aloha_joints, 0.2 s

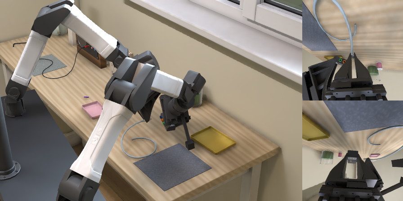R joints 27 49 76 24 53 -41, 510 16 71, 10 73 -68, -98 17 4, 29. L joints 27 28 105 19 94 30, 452 91 73, 45 -14 -88, -3 98 -17, 8. Camera -184 -1215 1008, 39 77 -51, 89 -45 -1
[0.469, 0.490, 1.839, 0.328, 1.647, 0.521, 0.11, 0.467, 0.851, 1.333, 0.410, 0.923, -0.724, 0.39]

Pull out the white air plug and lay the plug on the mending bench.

[0.418, 0.630, 1.641, 0.473, 1.653, 0.413, 0.00, 0.464, 0.843, 1.346, 0.350, 1.049, -0.553, 0.26]
